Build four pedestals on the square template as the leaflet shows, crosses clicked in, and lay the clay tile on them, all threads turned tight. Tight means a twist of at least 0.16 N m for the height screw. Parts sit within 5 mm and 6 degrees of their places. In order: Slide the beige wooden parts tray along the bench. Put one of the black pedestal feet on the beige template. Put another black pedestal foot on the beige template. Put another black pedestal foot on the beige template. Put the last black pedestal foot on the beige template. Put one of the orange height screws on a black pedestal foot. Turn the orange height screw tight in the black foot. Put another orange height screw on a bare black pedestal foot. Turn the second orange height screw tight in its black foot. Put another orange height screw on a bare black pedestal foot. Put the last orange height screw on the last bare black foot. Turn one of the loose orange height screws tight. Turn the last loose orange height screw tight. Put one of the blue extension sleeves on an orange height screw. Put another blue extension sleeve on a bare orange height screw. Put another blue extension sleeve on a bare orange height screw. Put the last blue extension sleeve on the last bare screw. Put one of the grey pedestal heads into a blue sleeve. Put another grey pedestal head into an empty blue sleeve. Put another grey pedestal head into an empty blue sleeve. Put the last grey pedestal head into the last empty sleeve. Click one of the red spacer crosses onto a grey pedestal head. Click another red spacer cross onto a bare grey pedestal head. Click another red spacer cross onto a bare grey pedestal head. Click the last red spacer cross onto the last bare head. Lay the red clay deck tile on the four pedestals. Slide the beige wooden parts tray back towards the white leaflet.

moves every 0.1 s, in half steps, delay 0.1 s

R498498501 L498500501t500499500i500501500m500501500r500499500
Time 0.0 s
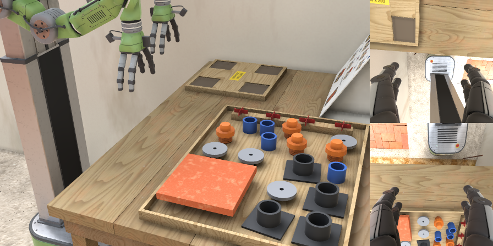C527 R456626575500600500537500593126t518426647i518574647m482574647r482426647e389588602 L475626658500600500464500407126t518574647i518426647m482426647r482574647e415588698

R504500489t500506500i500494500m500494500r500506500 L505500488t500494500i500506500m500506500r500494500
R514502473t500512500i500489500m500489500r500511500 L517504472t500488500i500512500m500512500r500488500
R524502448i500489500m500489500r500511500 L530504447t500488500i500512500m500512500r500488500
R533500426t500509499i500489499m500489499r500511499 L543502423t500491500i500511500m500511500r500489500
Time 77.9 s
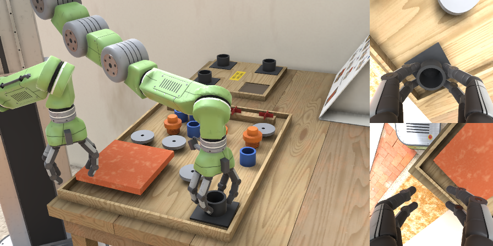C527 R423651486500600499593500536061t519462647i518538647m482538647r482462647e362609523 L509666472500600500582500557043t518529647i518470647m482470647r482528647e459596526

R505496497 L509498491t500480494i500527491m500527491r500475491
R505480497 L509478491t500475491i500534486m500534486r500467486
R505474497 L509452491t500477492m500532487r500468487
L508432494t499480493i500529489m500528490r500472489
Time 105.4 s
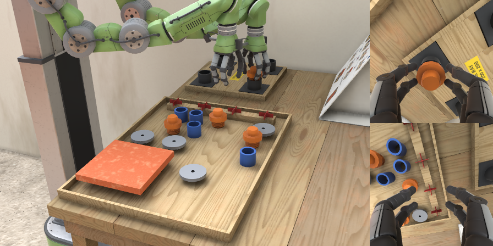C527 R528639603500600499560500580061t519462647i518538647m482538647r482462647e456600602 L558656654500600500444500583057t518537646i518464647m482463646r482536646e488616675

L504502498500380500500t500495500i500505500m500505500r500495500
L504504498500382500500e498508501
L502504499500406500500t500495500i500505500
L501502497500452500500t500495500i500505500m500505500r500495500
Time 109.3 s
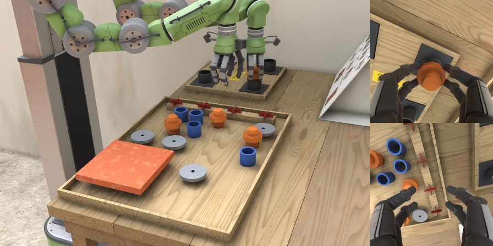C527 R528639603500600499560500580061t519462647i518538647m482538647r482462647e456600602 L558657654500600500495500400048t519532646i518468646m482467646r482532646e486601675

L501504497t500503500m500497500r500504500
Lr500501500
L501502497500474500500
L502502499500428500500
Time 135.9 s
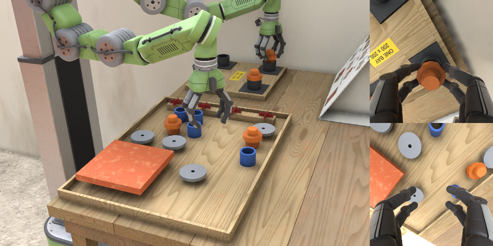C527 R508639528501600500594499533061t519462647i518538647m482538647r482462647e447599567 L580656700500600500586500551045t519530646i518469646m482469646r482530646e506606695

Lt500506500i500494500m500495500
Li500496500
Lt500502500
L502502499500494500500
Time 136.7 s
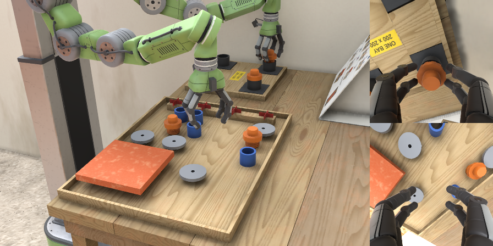C527 R508639528501600500594500533061t519462647i518538647m482538647r482462647e447599567 L580656700500600500568500573057t519537646i518464646m482463646r482536646e505607695

L504504498500394500500
L502504499500394500500
L503502501500394500500
L504502500500394500500
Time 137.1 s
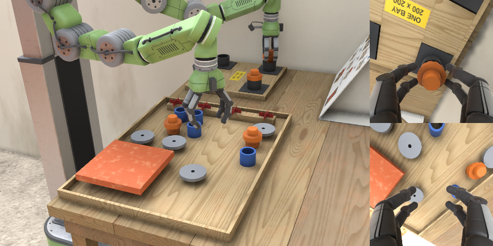C527 R508639528501600500594500533061t519462647i518538647m482538647r482462647e447599567 L580656700500600500499500600057t519537646i518464646m482463646r482536646e505608695

L502504499500394500500
L501504497500394500500
L504502498500394500500
L504502498500394500500t500498500i500503500m500502500r500498500
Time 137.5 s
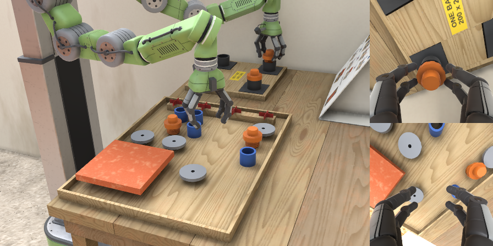C527 R508639528501600500594500533061t519462647i518538647m482538647r482462647e447599567 L580656700500600500430500571057t519537646i518464646m482463646r482536646e505608695

L504502498500394500500t500495500i500505500m500505500r500495500
L502504499500402500500
L504502498500438500500t500496500i500505500m500505500
L502504499500476500500t500496500i500505500m500504500r500496500
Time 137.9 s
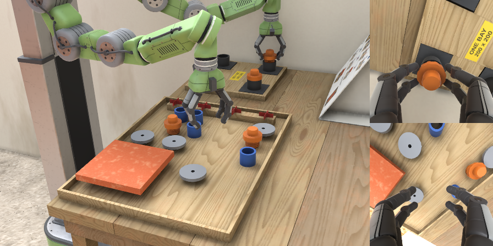C527 R508639528501600500594500533061t519462647i518538647m482538647r482462647e447599567 L580656700500600500400500505050t519533646i518467646m482467646r482533646e506609695

Lt500496500i500505500m500504500r500496500
Lt500496500i500500501m500504500
L504504498500506500500t500498500i500504499
L504506498500542500500t500495499i500511497m500509498r500491498
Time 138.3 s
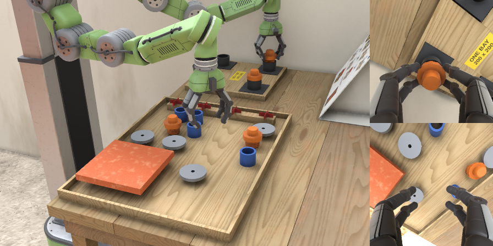C527 R508639528501600500594500533061t519462647i518538647m482538647r482462647e447599567 L580656700500600500400500494044t519530646i518469647m482469646r482530646e506609695

L504506498501582502500t500491497i500517495m500515496r500485496
L502506499501602502500t500490497
L502504499500606500500
L502504499500606500500
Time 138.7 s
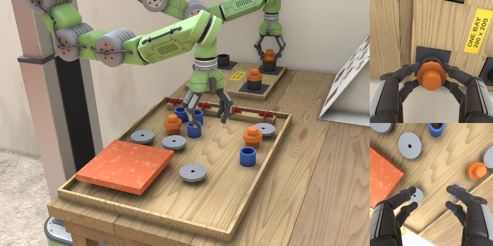C527 R508639528501600500594500533061t519462647i518538647m482538647r482462647e447599567 L580656700500600500409500540042t519529646i518471646m482471646r482530646e506608695

L502504499500606500500
L504504498500606500500i500515497
L504504498500606500500
L504504498501606502500
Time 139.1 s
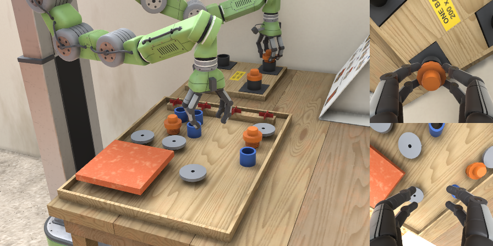C527 R508639528501600500594500533061t519462647i518538647m482538647r482462647e447599567 L580656700500600500462500592041t519529646i518471646m482471646r482530646e505608695

L504504500501606502500e498504501
L504504500500606500500
L504504500500606500500
L504504500500606500500
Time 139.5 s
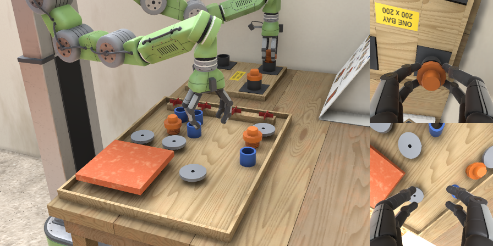C527 R508640528501600500594499533061t519462647i518538647m482538647r482462647e447599567 L580657700500600500536500593042t519529646i518471646m482471646r482529646e506608695

L504504498502600499500
L504504498502564499500
L504504498500526500500t500493499i500511498m500510498r500489498
Lt500498499i500504499m500503499r500496499
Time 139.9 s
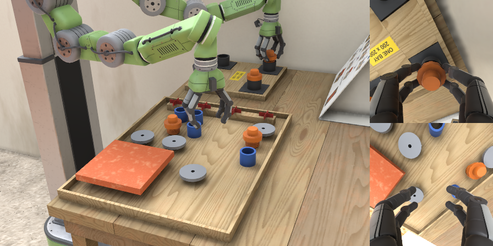C527 R508639528501600500594499533061t519462647i518538647m482538647r482462647e447599567 L580657700500600500585500552041t519529646i518471646m482471646r482529646e505607695

L504502498t500501500i500499500m500499500r500501500
Lt500501500i500499500m500499500r500501500
Lt500502500i500498500m500498500r500502500
Lt500502500i500498500m500498500r500502500
Lt500505500i500494500m500495500r500505500
Lm500495500
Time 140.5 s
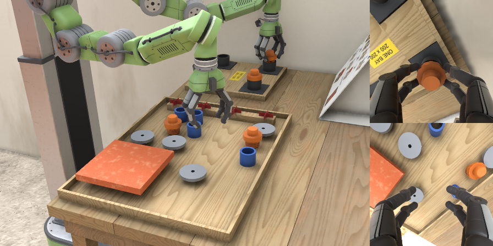C527 R508639528501600500594500533061t519462647i518538647m482538647r482462647e447599567 L580657700500600500586500551048t519532646i518468646m482468646r482532646e506607695

Lt499504500i500496500
hold
L502502499500492500500m500499501r500501501
L502502499500458500500t500501501
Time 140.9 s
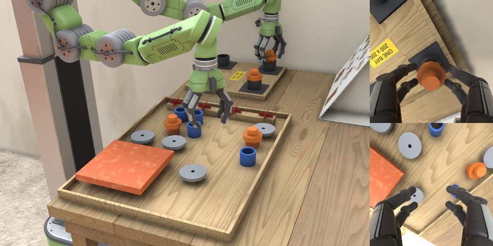C527 R508639528501600500594500533061t519462647i518538647m482538647r482462647e447599567 L580657700500600500586500551056t518536646i518464646m482464646r482536646e506607695

L502504499500420500500
L504504498500398500500
L504504498500394500500
L504502498500394500500
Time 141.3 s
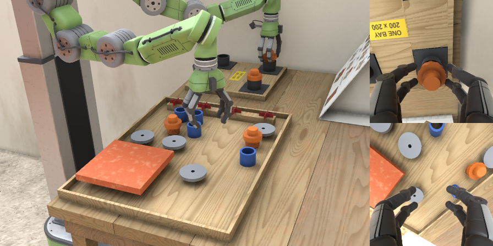C527 R508639528501600500594500533061t519462647i518538647m482538647r482462647e447599567 L580657700500600500545500589057t518537647i518464646m482464647r482537647e505608695

L502502499500394500500
L502502499500394500500
L504504498500394500500
L504504498498394501500
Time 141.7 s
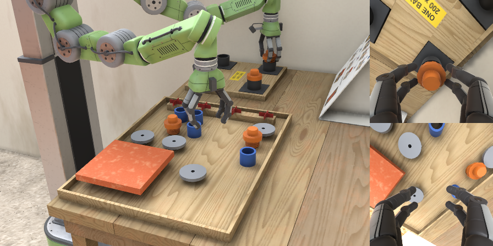C527 R508639528501600500594500533061t519462647i518538647m482538647r482462647e447599567 L580657700500600500470500596057t518537647i518464646m482464647r482536647e505609695

L504502498498394501500
L502502499500394500500
L502502499501394502500t500497500i500503500m500503500r500497500
L502504499500394500500t500495500i500505500m500505500r500495500
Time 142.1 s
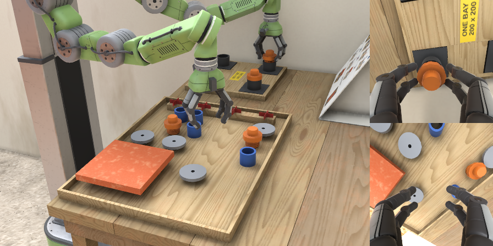C527 R508639528501600500594500533061t519462647i518538647m482538647r482462647e447599567 L580657700500600500413500549057t518537647i518464646m482464647r482536647e506609695

L504502500500402500500t500495500m500505500r500495500
L502504499500436500500t500495500i500505500m500505500r500495500
L504502498t500494500i500505500m500506500r500495500
Lt500494500i500505500m500506500r500494500
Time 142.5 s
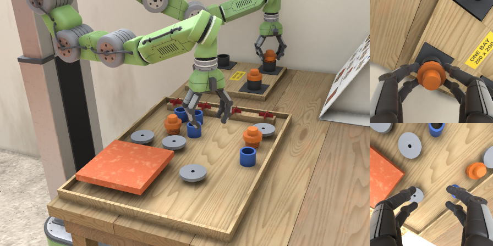C527 R508639528501600500594500533061t519462647i518538647m482538647r482462647e447599567 L580656700500600500400500494045t518531647i518469646m482469647r482531647e506609695

Lt500498499i500501500m500502499r500498499
Lt500495498i500506499m500507498r500493498
Lt500491497i500512497m500514496r500487496
Lt500488497i500516496m500517496r500484496
L504504498
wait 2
L503504496500542500500
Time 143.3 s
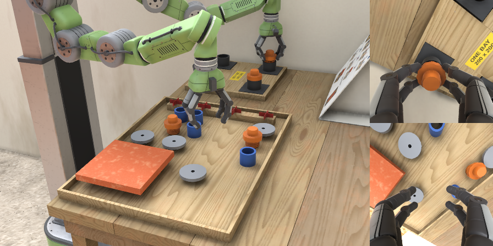C527 R508639528501600500594499533061t519462647i518538647m482538647r482462647e447599567 L580657700500600500400500494041t519529646i518471646m482471646r482529646e506609695

L503506496500584500500
L503506496500604500500
L502506499501606502500
L502506499501606502500
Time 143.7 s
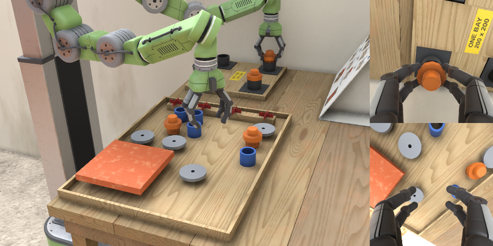C527 R508639528501600500594499533061t519462647i518538647m482538647r482462647e447599567 L580657700500600500408500540041t519529646i518471646m482471646r482529646e506609695

L504506498500606500500
L504506498500606500500
L502506499500606500500
L504506498500606500500
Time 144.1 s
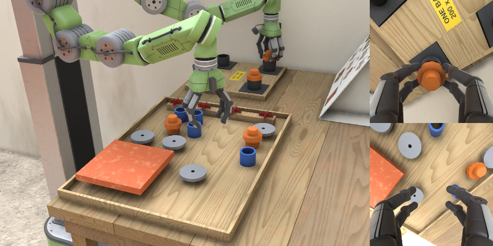C527 R508639528501600500594499533061t519462647i518538647m482538647r482462647e447599567 L580657700500600500461500592041t519529646i518471646m482471646r482529646e506609695

L504506498500608500500
L504506498502606499500
L504506498500606500500
L504506498500606500500
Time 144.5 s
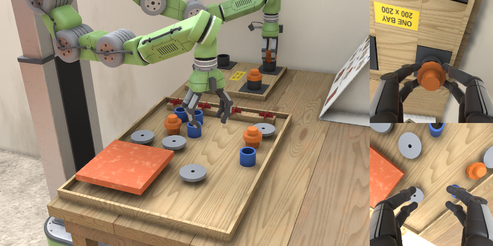C527 R508639528501600500594499533061t519462647i518538647m482538647r482462647e447599567 L580657700500600500536500593041t519529646i518471646m482471646r482529646e505608695

L504506500500600500500
L504506498502564499500
Lt500492498i500511497m500512497r500489497
L504504498500504500500t500497499i500504499m500504499r500496499
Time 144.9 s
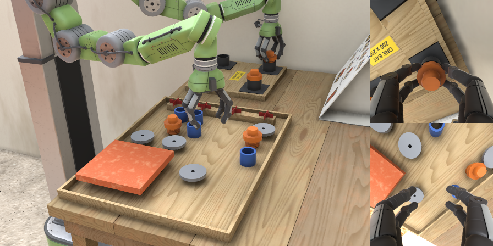C527 R508639528501600500594499533061t519462647i518538647m482538647r482462647e447599567 L580657700500600500585500552041t519528646i518471646m482471646r482529646e505607695

Lt500501500i500499500m500499500r500501500
Lt500501500i500499500m500499500r500501500
Lt500502500i500498500m500498500r500502500
Lt500502500i500498500m500498500r500502500
Lt500506500i500494500m500494500r500506500
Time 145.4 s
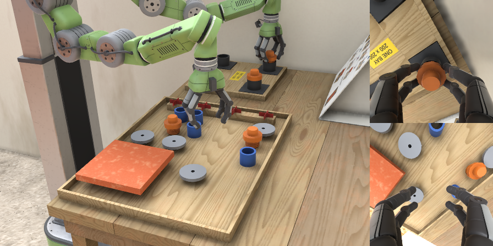C527 R508639528501600500594499533061t519462647i518538647m482538647r482462647e447599567 L580657700500600500586500551045t519530646i518469646m482469646r482531646e505607695

Lt499507500
Lt499505500m500496500
Lt499501500
L503502501500492500500
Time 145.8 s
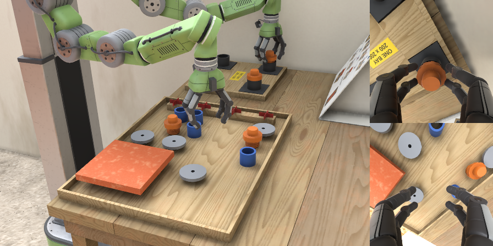C527 R508639528501600500594500533061t519462647i518538647m482538647r482462647e447599567 L580657700500600500586500551057t518537646i518464646m482464646r482536646e505607695

L502502499500458500500
L504502498500420500500
L504502498501398502500
L504504498501394502500
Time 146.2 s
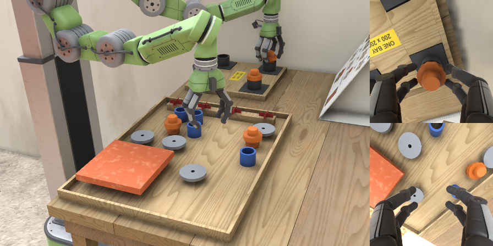C527 R508639528501600500594500533061t519462647i518538647m482538647r482462647e447599567 L580657700500600500568500573056t518536646i518464646m482464646r482536646e505607695

L504504498500394500500
L502502499500394500500
L502502499500394500500
L502504499500394500500
